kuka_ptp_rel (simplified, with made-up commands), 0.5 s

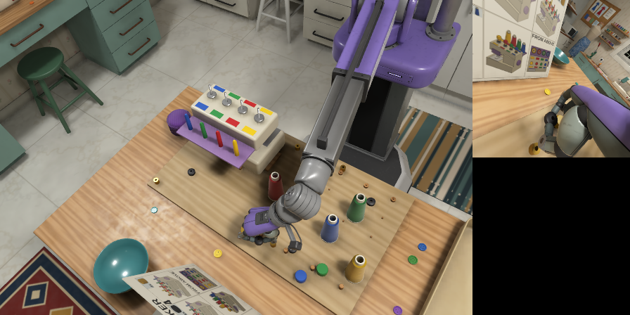R joints -9 85 229 -36 -73 76, 823 17 62, 0 0 -100, 50 -87 0, 4, tips 18 30 104, 18 65 104, 7 32 71, -8 28 65, -17 31 57. Torso joints 693. Base. Camera 1132 288 1037, -42 -40 -81, -56 82 -11

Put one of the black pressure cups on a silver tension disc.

PTP_REL {A1 5.49, A2 5.75, A3 -85.9, A4 8.72, A5 7.80, A6 -25.71}
GRIP(0.0)
SET_ring({ring_x -0.9, ring_y 0.0, ring_z -1.7})
